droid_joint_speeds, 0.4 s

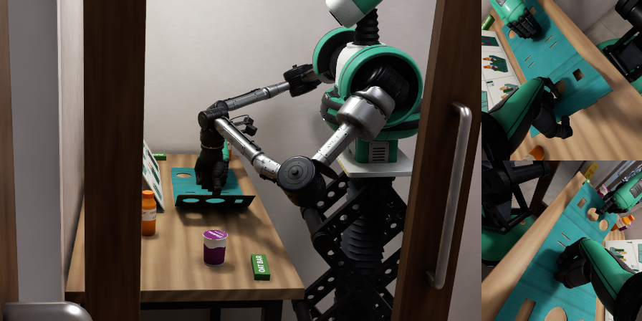R joints 34 65 -52 104 95 -64 -71, 377 -235 19, 2 -9 -100, -7 99 -9, 14, tips 15 32 124, 21 61 126, 4 62 125, -12 62 122, -28 64 109. L joints 42 23 -50 102 50 -100 -29, 398 60 69, -5 45 -89, -6 89 46, 28, tips 17 -17 108, 17 -76 109, 6 -45 64, -10 -43 56, -22 -41 51. Torso joints 298. Base. Camera 466 1771 699, -7 -95 -29, -100 6 6

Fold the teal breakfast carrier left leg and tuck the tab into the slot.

[0.00, 0.00, 0.00, 0.00, 0.00, 0.00, 0.00, 0.76, 0.000, 0.000, 0.000, 0.000, 0.000, 0.000, 0.000, 0.000, 0.000, 0.000, 0.000, 0.000, 0.000, 0.000, 0.000, 0.21, -0.15, -0.18, -0.12, -0.04, -0.20, 0.15, 0.86, 0.000, 0.000, 0.000, 0.000, 0.000, 0.000, 0.000, 0.000, 0.000, 0.000, 0.000, 0.000, 0.000, 0.000, 0.000, 0.001, 0.000, 0.000, 0.000]
